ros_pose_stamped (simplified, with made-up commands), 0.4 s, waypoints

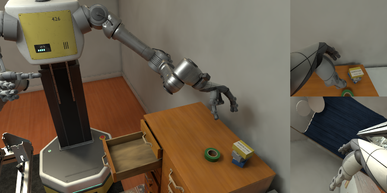R 517 -89 511, 50 85 16, 85 -51 9, 104, tips 9 -10 133, 25 112 135, 7 113 135, -11 113 131. L 700 591 329, 56 12 -82, 21 -98 0, 78, tips 11 -4 134, 26 -97 136, 7 -98 135, -11 -44 71. Camera 1243 45 862, -78 30 -55, 36 93 0
right_pose: {position: {x: 0.5167, y: -0.0885, z: 0.5112}, orientation: {x: -0.547, y: -0.348, z: -0.676, w: 0.350}}
right_gripper: {position: 0.1037}
right_thumb: {thumb_x: 0.0088, thumb_y: -0.0099, thumb_z: 0.1331}
right_index: {index_x: 0.0249, index_y: 0.1122, index_z: 0.1349}
right_middle: {middle_x: 0.0065, middle_y: 0.1127, middle_z: 0.1354}
right_ring: {ring_x: -0.0114, ring_y: 0.1131, ring_z: 0.1314}
left_pose: {position: {x: 0.6999, y: 0.5908, z: 0.3288}, orientation: {x: -0.948, y: -0.098, z: -0.301, w: 0.032}}
left_gripper: {position: 0.0776}
left_thumb: {thumb_x: 0.0109, thumb_y: -0.0039, thumb_z: 0.1338}
left_index: {index_x: 0.0260, index_y: -0.0975, index_z: 0.1356}
left_middle: {middle_x: 0.0073, middle_y: -0.0978, middle_z: 0.1354}
left_ring: {ring_x: -0.0107, ring_y: -0.0437, ring_z: 0.0712}

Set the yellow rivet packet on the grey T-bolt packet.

finished: true
